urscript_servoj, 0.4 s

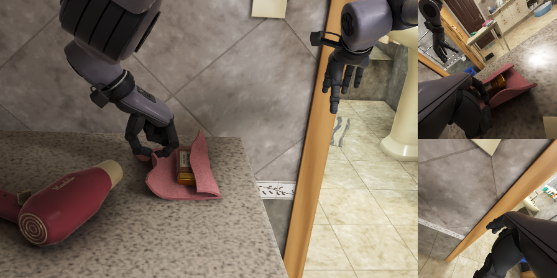R joints 38 -20 33 148 39 -153, 620 57 106, 0 0 -100, 100 0 0, 96, tips 15 -12 123, 26 105 124, 5 106 125, -16 106 122, -40 102 103. L joints 6 28 65 69 -73 -94, 388 395 30, 1 -2 -100, -33 94 -2, 0, tips 15 -41 108, 22 -56 109, 5 -45 63, -12 -43 56, -28 -40 51. Torso joints 705. Camera -462 206 506, 89 9 -44, 14 -99 8
servoj([0.6689, -0.3441, 0.5790, 2.5787, 0.6831, -2.6783]) # right
rq_move(0) # right
set_thumb([0.015, -0.012, 0.123]) # right
set_index([0.026, 0.105, 0.124]) # right
set_middle([0.005, 0.106, 0.125]) # right
set_ring([-0.016, 0.106, 0.122]) # right
set_little([-0.040, 0.102, 0.103]) # right
servoj([0.1116, 0.4861, 1.1414, 1.1967, -1.2757, -1.6362]) # left
rq_move(255) # left
set_thumb([0.015, -0.041, 0.108]) # left
set_index([0.022, -0.056, 0.109]) # left
set_middle([0.005, -0.045, 0.063]) # left
set_ring([-0.012, -0.043, 0.056]) # left
set_little([-0.028, -0.040, 0.051]) # left
set_torso([0.705])

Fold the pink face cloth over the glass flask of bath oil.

servoj([0.6660, -0.3441, 0.5835, 2.5793, 0.6854, -2.6806]) # right
servoj([0.2925, 0.5051, 0.6889, 1.3695, -1.2947, -1.9783]) # left
rq_move(254) # left
set_thumb([0.016, -0.045, 0.106]) # left
set_index([0.022, -0.052, 0.107]) # left
set_ring([-0.012, -0.042, 0.056]) # left
set_little([-0.027, -0.040, 0.051]) # left
